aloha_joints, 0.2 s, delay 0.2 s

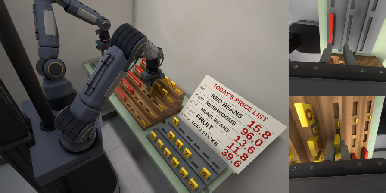R joints -23 44 -2 86 -20 60 -58, 503 -55 127, 0 -1 -100, -100 -1 0, 11. L joints 15 15 3 106 -24 58 -89, 409 330 156, 0 0 -100, 100 1 0, 27. Torso joints 541. Base. Camera 26 -630 737, 45 59 -67, 83 -55 8
[0.254, 0.256, 0.049, 1.845, -0.420, 1.006, -1.546, 0.25, -0.400, 0.760, -0.037, 1.497, -0.355, 1.047, -1.010, 0.10, 0.541, 0.000, 0.000, 0.000]

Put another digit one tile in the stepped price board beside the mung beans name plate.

[0.254, 0.255, 0.049, 1.846, -0.420, 1.006, -1.546, 0.25, -0.461, 0.834, -0.024, 1.453, -0.351, 1.037, -0.935, 0.00, 0.542, 0.000, 0.000, 0.000]
